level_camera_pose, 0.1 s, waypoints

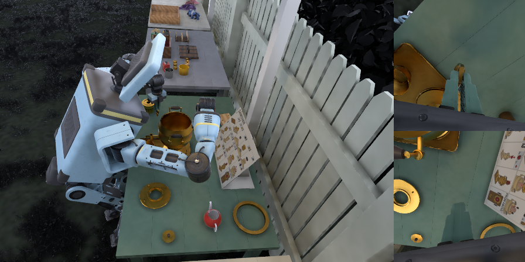R 107 862 905, 0 100 0, 88 0 47, 0. L -163 973 1269, 1 100 0, 74 -1 67, 6. Base. Camera 1155, 6 67 74, 100 -9 0
R527715476500600500588500547000 L459743567501600500574499567006 B500500500

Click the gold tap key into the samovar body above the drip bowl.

R517717493500600499600500502000 L458736546500600499588501548000
